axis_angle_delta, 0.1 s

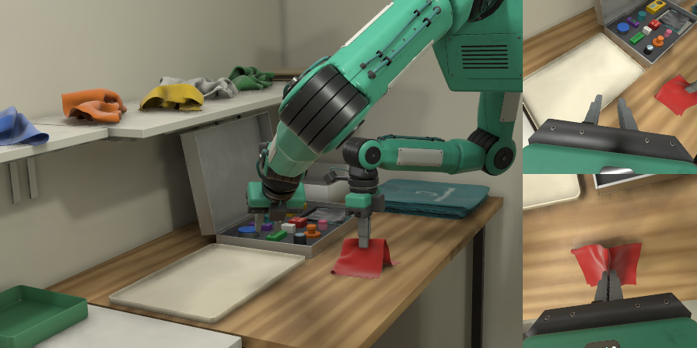R 342 8 61, -1 0 -100, 1 -100 0, 2. L 462 241 153, 47 -45 -76, -76 -64 -9, 30. Base. Camera -279 1518 585, 50 -84 -21, -87 -50 -4

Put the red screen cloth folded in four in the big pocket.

right position: 0.0 0.0 1.8; rotation: -0.26 0.96 0.03 0.1; gripper: 0.0
left position: 0.0 0.0 0.0
base: 0.0 0.0 0.0
